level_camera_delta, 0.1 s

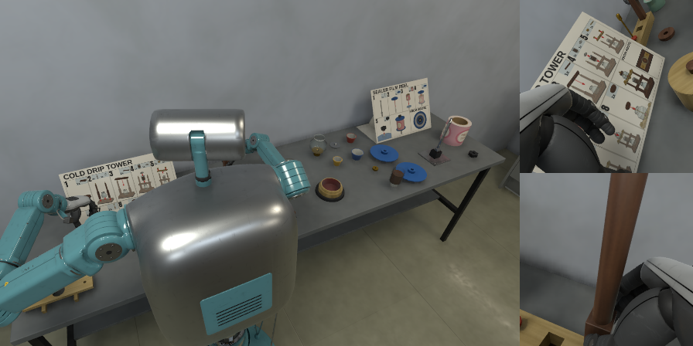R -140 969 1194, -49 84 -22, -42 0 91, 21, tips 15 27 124, 21 63 125, 4 64 125. L -580 882 755, 0 100 1, -26 1 -96, 45, tips 15 -17 125, 21 -77 126, 4 -77 125. Base. Camera 1104, 1 65 76, 100 -2 0

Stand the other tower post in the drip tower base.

R500479500500500500485t501515496i499490497m501495498 L500500500500500500499t500500500i500500500m500500500 B500500500
